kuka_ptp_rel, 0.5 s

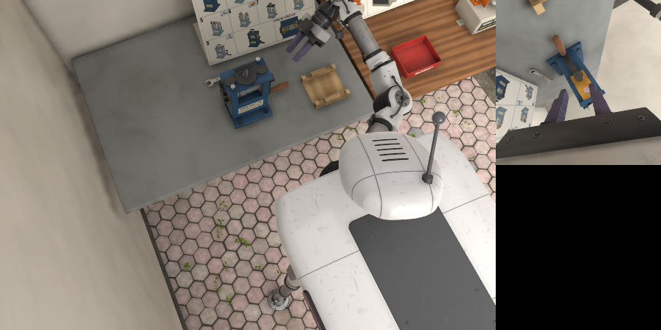R joints 61 78 -70 71 -53 106 -60, 749 -117 188, -22 77 -60, -94 -1 33, 40. Torso joints 650. Base. Camera -6 351 1587, 31 -12 -94, -39 -92 -1

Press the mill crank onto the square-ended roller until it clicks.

END
